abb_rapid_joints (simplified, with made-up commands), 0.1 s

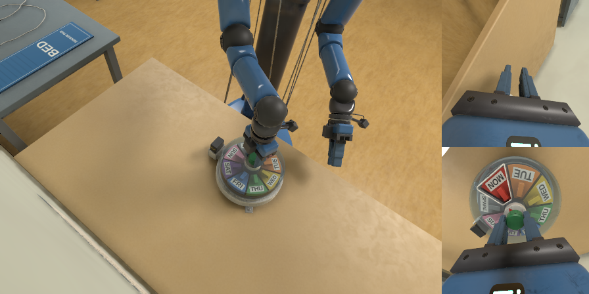R joints -32 36 69 0 -105 72, 557 79 925, 1 0 -100, 65 76 0, 35. L joints 16 -23 120 0 -44 -89, 455 325 890, 77 22 -60, 57 19 80, 21. Torso joints 707. Base. Camera 1006 78 1677, -51 -12 -85, -34 94 7
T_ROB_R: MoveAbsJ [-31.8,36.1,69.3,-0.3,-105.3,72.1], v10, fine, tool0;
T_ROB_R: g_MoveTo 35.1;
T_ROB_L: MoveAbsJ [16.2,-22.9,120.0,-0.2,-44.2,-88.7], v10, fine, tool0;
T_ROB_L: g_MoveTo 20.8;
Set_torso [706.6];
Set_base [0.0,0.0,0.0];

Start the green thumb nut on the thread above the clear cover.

T_ROB_R: MoveAbsJ [-31.7,35.9,69.5,0.3,-105.1,97.6], v30, fine, tool0;
T_ROB_R: g_MoveTo 0.2;
T_ROB_L: MoveAbsJ [16.3,-22.9,120.0,-0.1,-44.2,-88.8], v10, fine, tool0;
